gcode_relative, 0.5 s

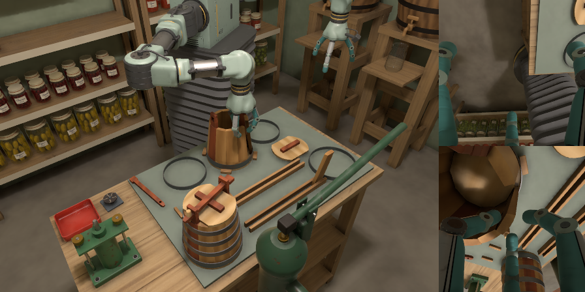R 369 -402 179, 2 0 -100, 90 -44 2, 33, tips 0 -25 146, 21 12 147, -21 12 146. L 544 26 276, 0 0 -100, 0 -100 0, 142, tips 0 82 147, 71 -41 147, -71 -41 147. Base. Camera 742 -1198 856, -38 66 -65, 88 47 -4

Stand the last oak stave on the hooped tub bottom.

T1 G91 G1 X34.7 Y3.4 Z58.9 A0.5 B0.4 C-33.3 S32.9
